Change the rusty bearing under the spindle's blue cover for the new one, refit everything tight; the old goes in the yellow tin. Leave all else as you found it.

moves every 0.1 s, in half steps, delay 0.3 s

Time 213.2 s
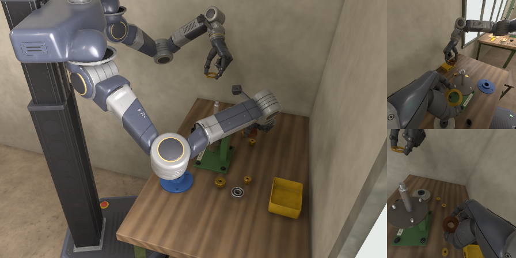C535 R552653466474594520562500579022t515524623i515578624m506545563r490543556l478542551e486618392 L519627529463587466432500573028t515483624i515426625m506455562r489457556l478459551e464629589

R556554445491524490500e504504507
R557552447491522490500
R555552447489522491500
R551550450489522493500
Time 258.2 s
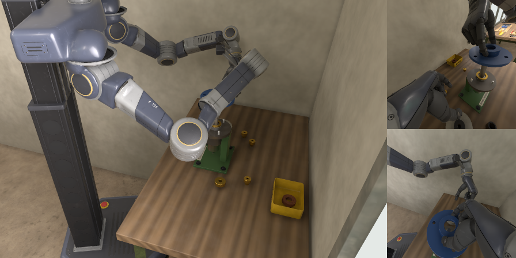C535 R523628494452586514529501596034t515513625i515579625m507545563r490543556l478542550e497614406 L539647532465587466431500573038t515490625i515417625m506457574r490460566l479460559e469629584

R497494497 L497498499
hold
hold
hold
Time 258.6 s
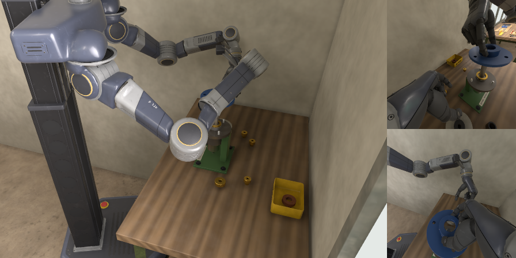C535 R523628494452586514529501596034t515513625i515579625m507545563r490543556l478542550e497614406 L539647532464587466431500573038t515490625i515417625m506457574r490460566l479460559e470629584

R498512501
R499530503503500501500
R498540501
R499544498
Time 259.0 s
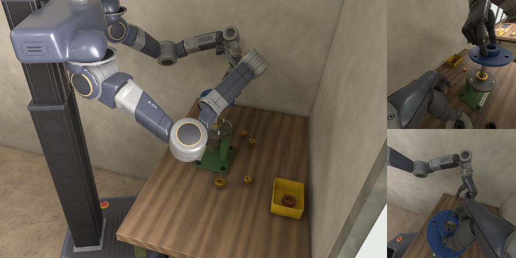C535 R523628493452586514529500596034t515513625i515579625m507545563r490543556l478542550e497614405 L539647532464587466431500573038t515490625i515417625m506457574r490460566l479460559e470629584

R497544499
R498544501e490518501
R498546501e490516501
R497544499e490518503
